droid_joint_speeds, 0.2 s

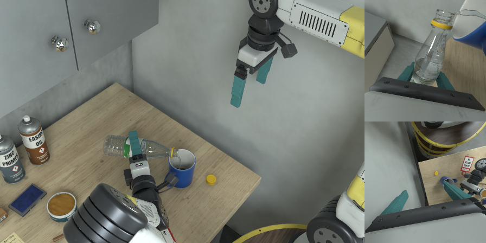R joints 7 -4 -1 98 -9 85 -7, 438 -266 329, 0 0 -100, 0 100 0, 110. L joints 16 48 28 130 -29 -66 -106, 662 -71 105, 80 -60 -6, -11 -6 -99, 59. Camera 130 441 997, 40 -55 -73, -77 -64 6

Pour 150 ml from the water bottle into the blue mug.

[-0.01, 0.00, 0.00, 0.00, 0.00, 0.00, -0.15, 0.36, -0.02, -0.01, -0.02, 0.00, -0.02, -0.06, -0.08, 0.52]
